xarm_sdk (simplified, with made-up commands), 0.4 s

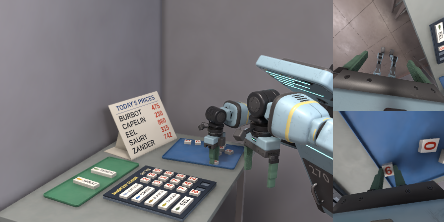R 266 -538 25, 0 0 -100, -83 -56 0, 27. L 428 62 249, 0 0 -100, 0 -100 0, 110. Base. Camera 1025 956 741, -32 -90 -28, -94 33 0
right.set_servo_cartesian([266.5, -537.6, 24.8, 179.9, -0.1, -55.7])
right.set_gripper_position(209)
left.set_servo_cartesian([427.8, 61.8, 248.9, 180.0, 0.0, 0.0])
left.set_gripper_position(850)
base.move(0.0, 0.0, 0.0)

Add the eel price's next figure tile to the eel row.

right.set_servo_cartesian([277.6, -523.2, 64.2, 179.9, -0.2, -55.2])
right.set_gripper_position(162)
base.move(0.1, -0.1, 0.0)
